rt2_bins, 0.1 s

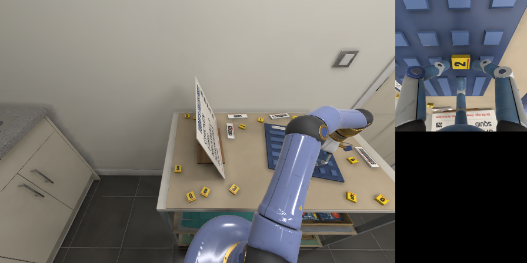R 484 -368 51, 5 22 -97, -73 67 11, 41, tips 0 -34 146, 28 16 146, -17 10 143. Base. Camera 21 152 680, 70 1 -71, 1 -100 0

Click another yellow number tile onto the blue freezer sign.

0 127 130 143 126 128 135 161 128 129 128 128 128 128 127 128 128 128 128 128
